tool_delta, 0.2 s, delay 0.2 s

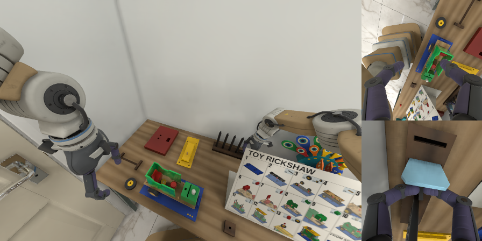R 376 623 412, -16 99 5, -23 1 -97, 5, tips 0 -12 130, 0 10 131. L -182 317 145, 1 100 1, -4 0 100, 65, tips 0 42 146, 0 -40 147. Base. Head -7 41. Camera 1413, 0 66 75, 100 0 0

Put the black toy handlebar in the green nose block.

R497502483500500500495t500501499i500497499 L500500500500500500501t500500500i500500500 B500500500 E500500
